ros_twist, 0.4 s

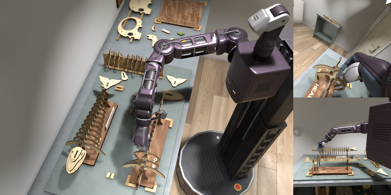R 532 158 207, -11 16 -98, 52 85 8, 0, tips 13 34 104, 14 46 106, 5 38 52, -8 36 47, -18 35 43. Base. Camera 637 659 1289, -12 -57 -81, -98 21 0

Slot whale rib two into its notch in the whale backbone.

twist: {linear: {x: 0.001, y: -0.006, z: -0.004}, angular: {x: 0.01, y: 0.00, z: 0.01}}
gripper: {position: 0.000}
thumb: {thumb_x: 0.000, thumb_y: 0.000, thumb_z: 0.000}
index: {index_x: 0.000, index_y: 0.000, index_z: 0.000}
middle: {middle_x: 0.000, middle_y: 0.000, middle_z: 0.000}
ring: {ring_x: 0.000, ring_y: 0.000, ring_z: 0.000}
little: {little_x: 0.000, little_y: 0.000, little_z: 0.000}
cmd_vel: {linear: {x: 0.000, y: 0.000}, angular: {z: 0.000}}
